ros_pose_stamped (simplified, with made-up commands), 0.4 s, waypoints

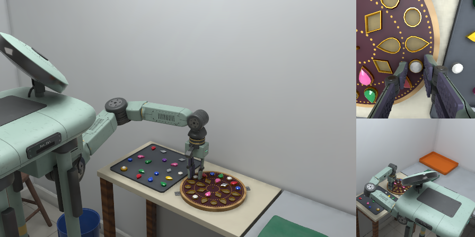R 618 -333 36, 0 0 -100, 0 100 0, 27. Base. Camera -656 -950 913, 80 44 -41, 49 -87 2
pose: {position: {x: 0.6184, y: -0.3334, z: 0.0365}, orientation: {x: 0.001, y: -1.000, z: 0.000, w: 0.001}}
gripper: {position: 0.0273}
base: {forward: 0.0000, left: 0.0000, turn_left: 0.000}

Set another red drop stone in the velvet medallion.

pose: {position: {x: 0.6289, y: -0.3124, z: 0.0625}, orientation: {x: 0.001, y: -1.000, z: 0.000, w: 0.000}}
